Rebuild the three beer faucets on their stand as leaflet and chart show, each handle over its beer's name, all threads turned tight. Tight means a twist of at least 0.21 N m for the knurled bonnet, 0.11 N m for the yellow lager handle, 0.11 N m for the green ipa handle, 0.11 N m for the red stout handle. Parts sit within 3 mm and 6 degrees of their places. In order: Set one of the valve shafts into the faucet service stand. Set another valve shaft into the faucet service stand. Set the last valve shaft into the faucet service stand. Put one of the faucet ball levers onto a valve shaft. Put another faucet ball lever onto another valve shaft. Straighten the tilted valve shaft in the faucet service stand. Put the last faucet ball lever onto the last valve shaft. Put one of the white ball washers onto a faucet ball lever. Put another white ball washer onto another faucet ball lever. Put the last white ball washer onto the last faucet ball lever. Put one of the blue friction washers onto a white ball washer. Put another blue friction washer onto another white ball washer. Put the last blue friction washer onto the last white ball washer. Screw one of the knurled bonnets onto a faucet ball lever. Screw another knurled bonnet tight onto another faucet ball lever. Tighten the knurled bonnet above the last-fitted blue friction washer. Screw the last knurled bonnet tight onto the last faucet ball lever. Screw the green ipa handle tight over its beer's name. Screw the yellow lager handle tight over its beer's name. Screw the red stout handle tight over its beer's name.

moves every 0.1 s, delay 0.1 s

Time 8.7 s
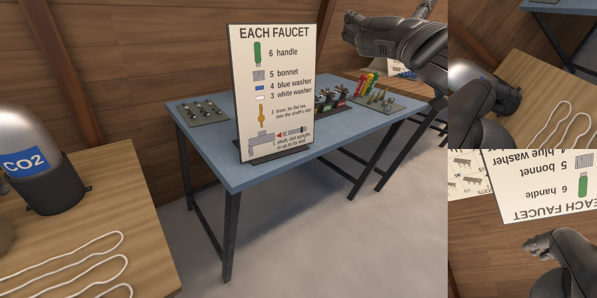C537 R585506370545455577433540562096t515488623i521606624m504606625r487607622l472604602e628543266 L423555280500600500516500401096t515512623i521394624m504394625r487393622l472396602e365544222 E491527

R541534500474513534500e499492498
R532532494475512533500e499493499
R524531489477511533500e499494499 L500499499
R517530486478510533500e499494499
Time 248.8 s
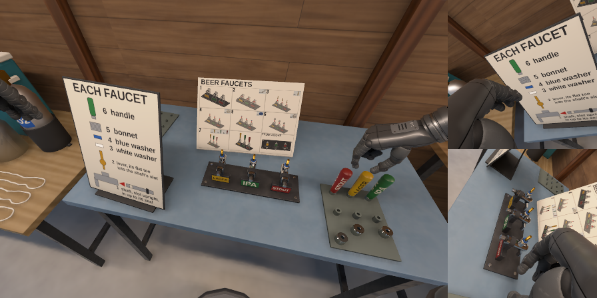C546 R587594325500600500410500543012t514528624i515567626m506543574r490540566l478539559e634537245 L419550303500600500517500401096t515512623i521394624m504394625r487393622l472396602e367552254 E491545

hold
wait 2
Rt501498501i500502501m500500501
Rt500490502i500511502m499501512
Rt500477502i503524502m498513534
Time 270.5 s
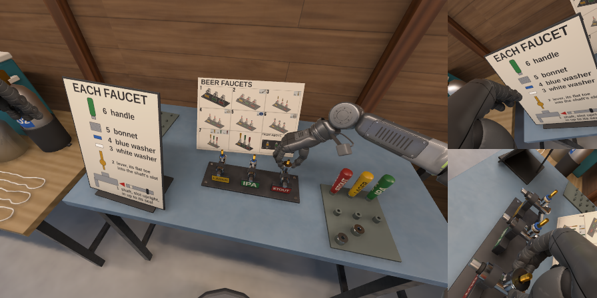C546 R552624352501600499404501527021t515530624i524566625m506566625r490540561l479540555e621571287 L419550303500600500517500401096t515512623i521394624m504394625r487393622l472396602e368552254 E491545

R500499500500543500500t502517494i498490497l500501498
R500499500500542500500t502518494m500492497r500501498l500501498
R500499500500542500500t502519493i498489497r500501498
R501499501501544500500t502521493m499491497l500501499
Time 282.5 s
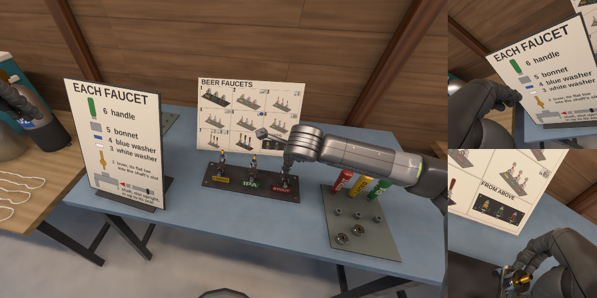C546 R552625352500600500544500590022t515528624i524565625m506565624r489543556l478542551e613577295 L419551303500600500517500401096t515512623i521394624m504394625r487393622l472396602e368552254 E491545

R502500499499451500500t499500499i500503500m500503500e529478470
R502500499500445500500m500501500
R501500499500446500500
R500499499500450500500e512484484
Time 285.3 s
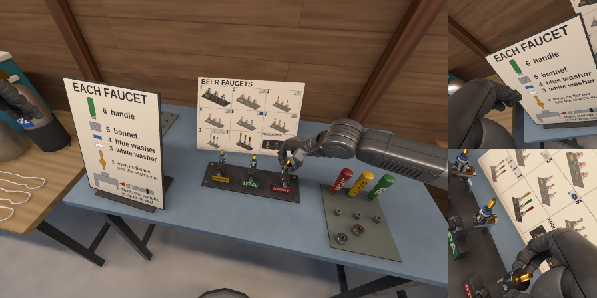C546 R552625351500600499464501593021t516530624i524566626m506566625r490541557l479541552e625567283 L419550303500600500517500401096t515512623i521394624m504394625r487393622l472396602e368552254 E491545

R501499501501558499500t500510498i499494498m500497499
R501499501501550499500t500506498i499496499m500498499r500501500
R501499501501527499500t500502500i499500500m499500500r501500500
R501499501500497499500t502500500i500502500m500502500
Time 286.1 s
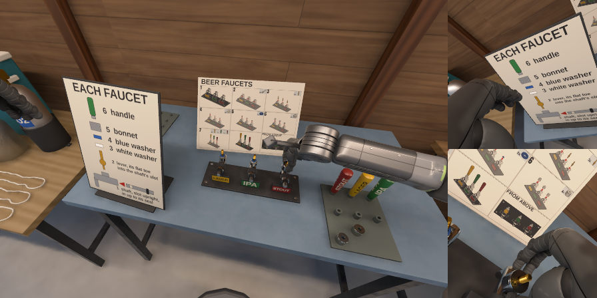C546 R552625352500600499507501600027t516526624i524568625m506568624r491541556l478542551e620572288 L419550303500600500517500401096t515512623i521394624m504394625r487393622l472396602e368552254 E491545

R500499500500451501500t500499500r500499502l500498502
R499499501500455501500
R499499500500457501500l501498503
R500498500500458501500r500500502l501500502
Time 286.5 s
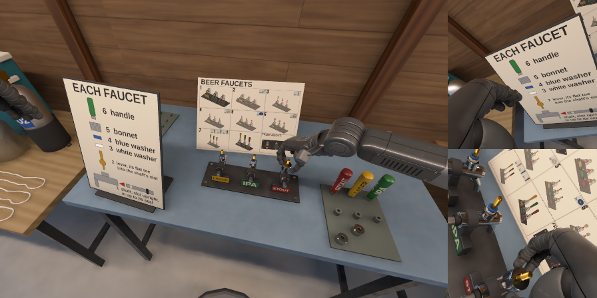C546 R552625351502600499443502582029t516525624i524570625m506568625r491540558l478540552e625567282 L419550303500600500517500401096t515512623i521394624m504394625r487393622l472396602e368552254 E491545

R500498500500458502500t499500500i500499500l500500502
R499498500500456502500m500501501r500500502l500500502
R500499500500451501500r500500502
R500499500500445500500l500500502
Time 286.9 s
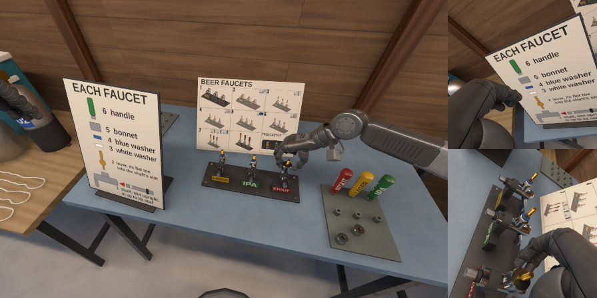C546 R552625351501600499407501537030t515525624i524570625m506569625r491540560l478540555e623568285 L419550303500600500517500401096t515512623i521394624m504394625r487393622l472396602e368552254 E491545

R499499500500442500500r500500502e469509537
R499499500500444500500t500501501r499500505l500500504
R500498500500466500500t500503501
R500498499500494500500t500504501
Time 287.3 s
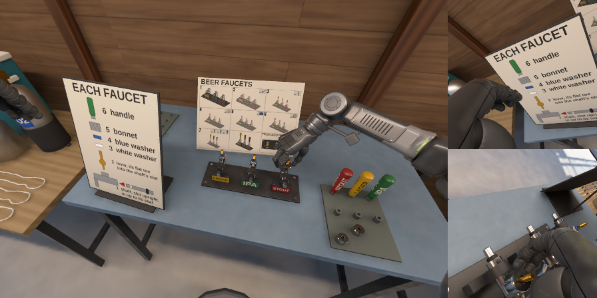C546 R552624352500600500407500463030t515525624i524569625m506570626r490540563l478539558e612572298 L419550303500600500517500401096t515512623i521394624m504394625r487393622l472396602e368552254 E491545

R501499498500526499500t500504499i500497500m500497499l501500500
R501500498500547499500t501517495i499490498m500489497r500500498l501500498
R502500498501556500500t503532487i498483495m499483494r500500497l501500497e532488464
R501499499501555500500t506540479i497478492m499479490r500500497
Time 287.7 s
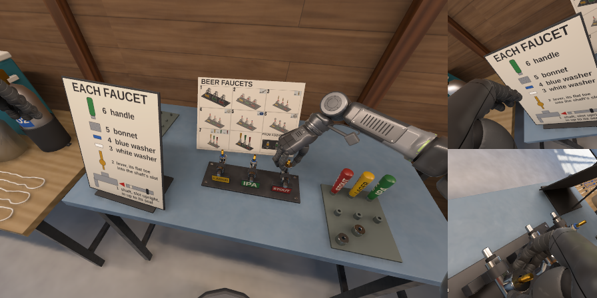C546 R552624351501600499401501483022t515530624i524567625m506567625r490540566l479539559e615571294 L419550303500600500517500401096t515512623i521394624m504394625r487393622l472396602e368552253 E491545

R500499500501551500500t507537481i497480493m499480491r500500497l501500497
R500499500501546500500t507535483r500500497
R500499501501543500500t506532486i496482494m500482493r500500497l500500498
R500499501501542500500t506527489i496485495m501485494r500501497l500500498
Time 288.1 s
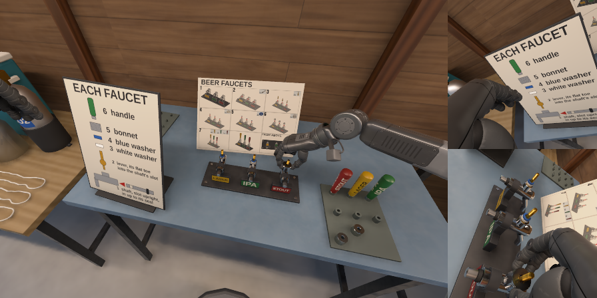C546 R552625352501600499413501550018t513532623i525566625m505566625r490540561l479540556e624567284 L419551303500600500517500401096t515512623i521394624m504394625r487393622l472396602e368552254 E491545

R501499501500541500500t506521492i497488496m501488495l500500498
R501499501500541500500t507516495i498491498m500490497r500501497l500501498
R501499502500545500500t508511497i498493499m500492498l500501498
R502499502501550500500t508510498i498495499m499493498r500501498
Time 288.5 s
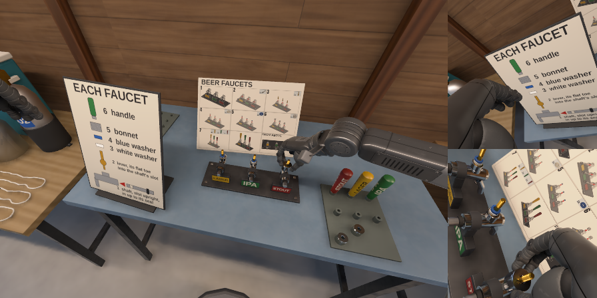C546 R552625351500600499452501588020t511531623i525565625m507567625r490541558l479540553e625567282 L419551303500600500517500401096t515512623i521394624m504394625r487393622l472396602e368552254 E491545

R501499501501555500500t509509498l500501499
R499499500500558500500t509507498i498495498m500499499r500501499l500501499
R496499500500550500500t508506499r500502499
R495499500500529499500t509508498
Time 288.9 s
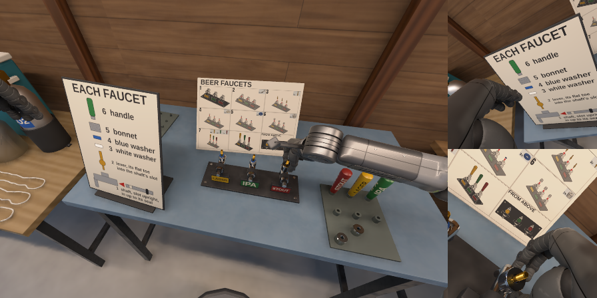C546 R553625352499600499522501598018t511530624i524566625m506561623r490542556l478541551e618573290 L419550303500600500517500401096t515512623i521394624m504394625r487393622l472396602e367552254 E491545

Rt509513497i499495499m500498500r499501500
Rt511520494i499491498m500494498
R497499501500500500500t511521493
Rt511517495m500498499
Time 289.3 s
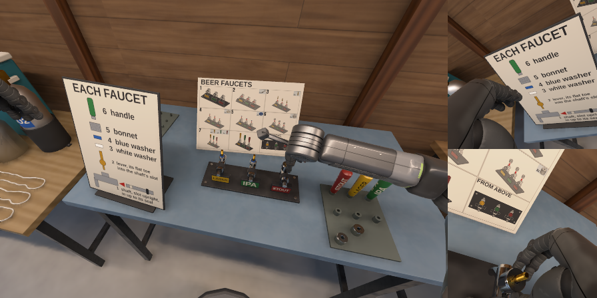C546 R553625351500600500546500589017t511531624i524565625m506560623r490543556l478542551e613577295 L419550303500600500517500401096t515512623i521394624m504394625r487393622l472396602e368552254 E491545

Rt511514496i498492498m500501501
Rt509510498i498494499
R496499502500496501500t504504499i500498499m500501500
R496499502500490501500t500500499i501500500m500500499
R497499502499475500500t501500500i501501500m500500499
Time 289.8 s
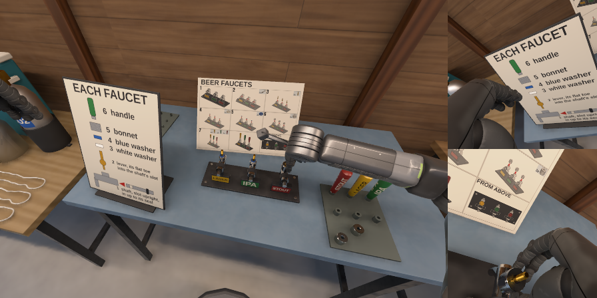C546 R553625351500600500545500589017t510530624i523565625m506559623r489543556l478542551e613577295 L419550303500600500517500401096t515512623i521394624m504394625r487393622l472396602e367552254 E491545

R497499501499460500500t502500500i500502500m500501500e523482477
R498499500499450500500t502499500i500503500m500502500
R499499499500449501500t502499500i500503500m500503500
R499499499501465501500
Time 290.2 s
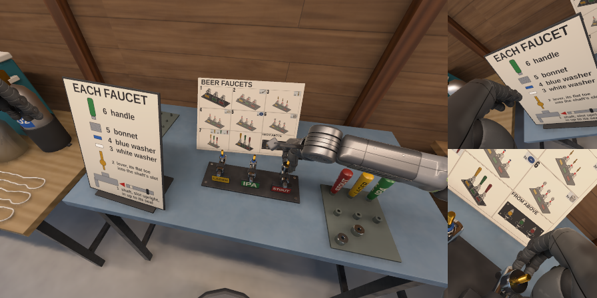C546 R552625352501600499500501600023t511527624i524567625m506562623r489543556l478542551e621571287 L419551303500600500517500401096t515512623i521394624m504394625r487393622l472396602e368552253 E491545

hold
hold
Rt503502500i500498500m500504502r501497510l501497509
R500499499500500500500t503505500i500495500
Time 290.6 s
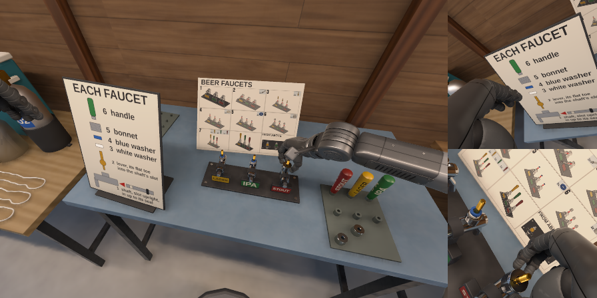C546 R552625352500600500470500595025t512526624i524569625m506564623r489543556l478542551e624569283 L419551303500600500517500401096t515512623i521394624m504394625r487393622l472396602e367552253 E491545

Rt503500501
Rt502499500
Rt503515496i498493498m500493498r500500499l500501499
Rt504529489i497486495m500487495r500500497l501500497
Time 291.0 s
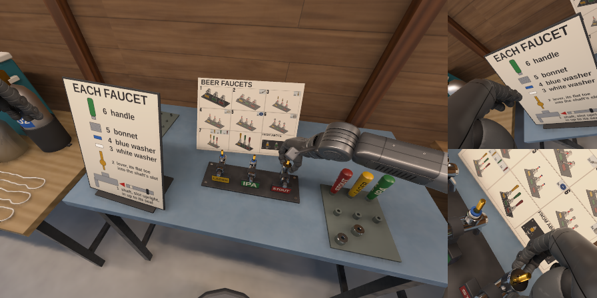C546 R552625352500600500469500595025t514527624i524567626m506567625r490540566l479539560e624569283 L419551303500600500517500401096t515512623i521394624m504394625r487393622l472396602e368552253 E491545

R500499500500501500500t503523492i498488496m500491496l501500497
R500499500500508500500t503524492i498487496m500492497r500500497l501500497
R500499500500516500500t504527490i498484495m499490496r500500497l501500497
R500499500500521500500t505532487i497482494m499488495
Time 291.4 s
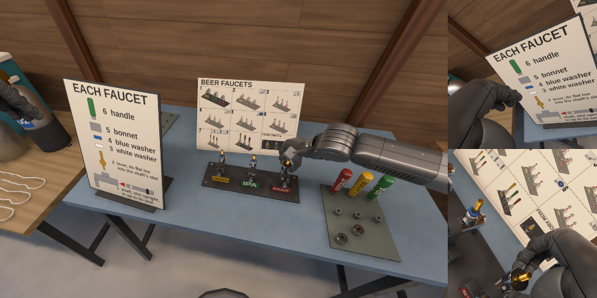C546 R552625352500600500476500597020t513530624i524566625m507564624r491540562l479539556e624569283 L419551303500600500517500401096t515512623i521394624m504394625r487393622l472396602e368552254 E491545

R500499501500523500500t507534485i497482493m499487494r499500497l500500498
R501499501500524500500t509537482i497480492m499485493l500500498
R502499501500524500500t511541479i496479492m499482492r500501497l500501498
R502498501500523499500t513540479r500501498e488505516
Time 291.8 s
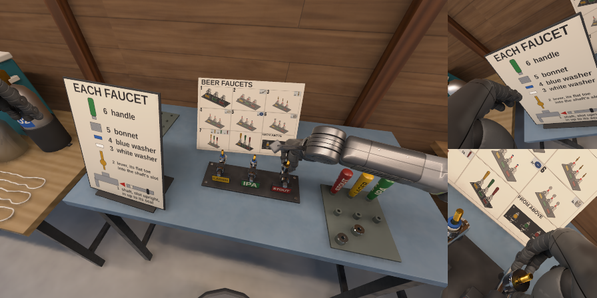C546 R552625352499600500506500600018t509531623i526564625m505563624r490540559l479539553e621572287 L419551303500600500517500401096t515512623i521394624m504394625r487393622l472396602e368552254 E491545

R501498501500523499500m501484492l500501499
R500498501500523500500t514539480i496478491m501486493r500501499l500501499
R500498501500523500500
R499498501499516500500t517539480r500501499l500501499
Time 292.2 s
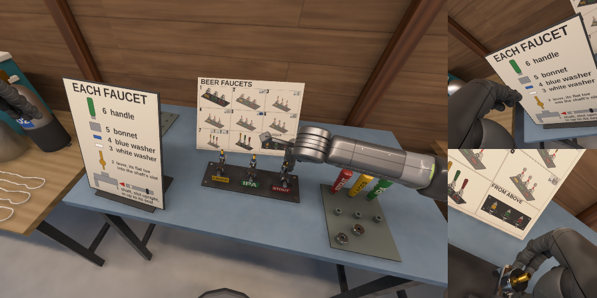C546 R552625351499600500536500593015t507532623i524564625m506561623r490541557l479541552e616575293 L419550303500600500517500401096t515512623i521394624m504394625r487393622l472396602e368552254 E491545

hold
Ri496478491m499490495r499501499
hold
Rt518537479r499501499
R497498502500498500500t511522492i499487496m500496498r500501500
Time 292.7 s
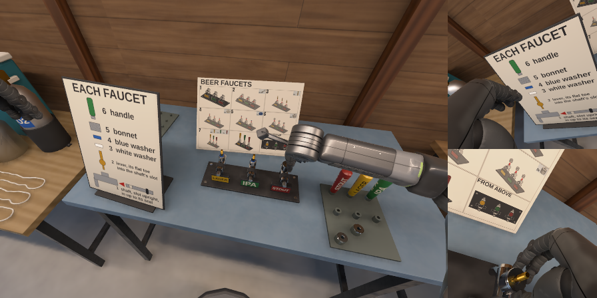C546 R552625351500600499546501589012t508534622i523564625m505557622r490542556l478541551e613576296 L419550303500600500517500401096t515512623i521394624m504394625r487393622l472396602e367552254 E491545

R497497502500494500500t501502500i501498500m501500500r501500500
R497498502500484500500t500499500i501500500m501501500
R497498502500467500500t500499499i500501499m500502500r500499500
R497499500500453501500t501500499i500502499m500503500
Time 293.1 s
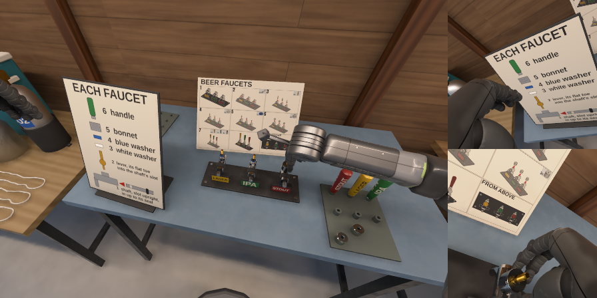C546 R553625352500600500539500592016t507531623i524565625m505558622r491542556l478541551e614575294 L419550303500600500517500401096t515512623i521394624m504394625r487393622l472396602e367552254 E491545

R498499499500447501500t501500499i500503500m500503500
R499498499500457501500t503496500i500505500m501507501r500500503l500499501
R499498500500476501500t506494501i500505500m501509502r500499504l500498505
Rt506496502i500503501m501509503r500499507l500499504
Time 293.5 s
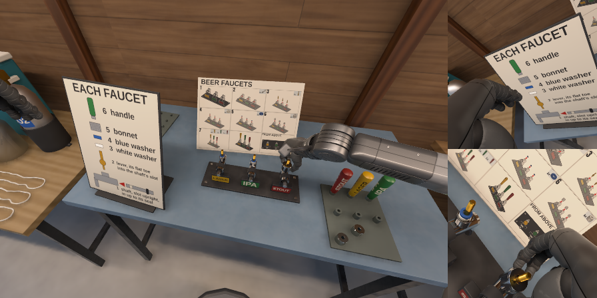C546 R552625352500600499477501597023t509528622i524569625m505563623r490541557l478541551e623569284 L419550303500600500517500401096t515512623i521394624m504394625r487393622l472396602e367552254 E491545

R500499500501499500500i500500501m501503502
Rt502504501i500496501m500497501r500500505l501499505
R500499499500500500500t501505500i500494500m500495500
Rt501505500i500494500m500494500
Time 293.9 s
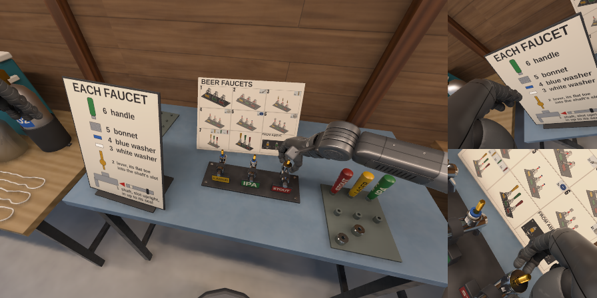C546 R552624352500600500470500595030t514525624i524571626m506570626r490540564l478539556e624569283 L419550303500600500517500401096t515512623i521394624m504394625r487393622l472396602e368552254 E491545

Rt501500500i500493500m500494500
Ri500499500m500494500
Rt501507498i499495498m500497498
Rt502526492i498487496m499491495r500500498l500501498
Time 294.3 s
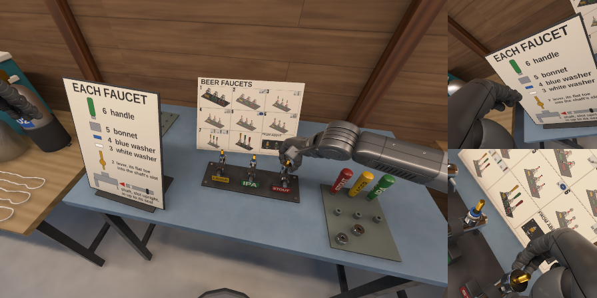C546 R552624352500600500470500595024t515526625i524566626m506563626r490540566l479539560e624569283 L419550303500600500517500401096t515512623i521394624m504394625r487393622l472396602e368552254 E491545

Rt504535486i497483494m499486493r500500497l501500497
R500499499500504500500t504533487l501500497
R500499499500512500500i497482494r500500497l501500497
R500499500500519500500r500500497e494502509
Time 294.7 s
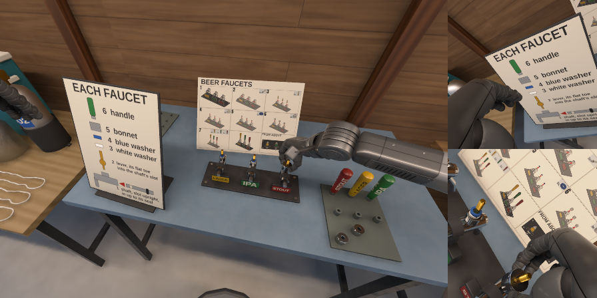C546 R552625352500600500471500596020t514529624i524565626m506563625r490540563l479539557e624569283 L419550303500600500517500401096t515512623i521394624m504394625r487393622l472396602e368552254 E491545

R501499500500523500500t505533486i498481493m500484493l500500498
R501499500500523499500t508537483i497480492m499482491r500500497l500500498
R501499500500523499500t510541480i496478492m499480490l500500498
R502499500500523500500t512543478i495478491m499479489r499501497l500501498
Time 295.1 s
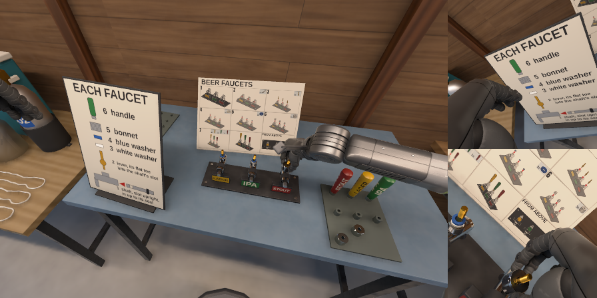C546 R552625352500600500499500600019t510529624i525563625m506563625r491540560l479539554e621571287 L419551303500600500517500401096t515512623i521394624m504394625r487393622l472396602e368552254 E491545

R502499500500523500500t514542478
R500499499500523500500m495479489l500501499
R499499499499523499500t515542478r500501499l500501499
R500499499499519499500t517542478m495478489
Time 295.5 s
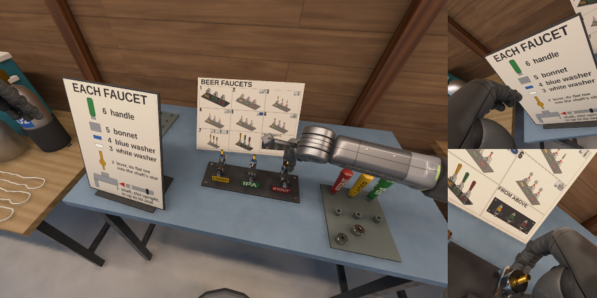C546 R552625352499600500529500596017t507531623i525562625m510563625r490541557l479540552e616575292 L419551303500600500517500401096t515512623i521394624m504394625r487393622l472396602e368552254 E491545

R500498499500511500500t519541478m499481490r500501499l500501499
R500498500500504500500i495477490m502486493r500501499
Rt519540478i496476489m501491495
Rt515539478m497489494
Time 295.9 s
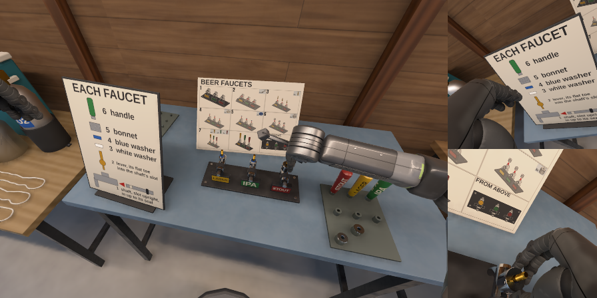C546 R553625351500600500546500589011t511533623i523563625m508555622r490542556l478541551e613577295 L419550303500600500517500401096t515512623i521394624m504394625r487393622l472396602e367552254 E491545

Ri494473488m500500501r500501500
Rt516534481m500497498
R493497503500498501500t513526489i488479492m500495498
R494497503500495501500t505508498i498494499m500498499r500499500
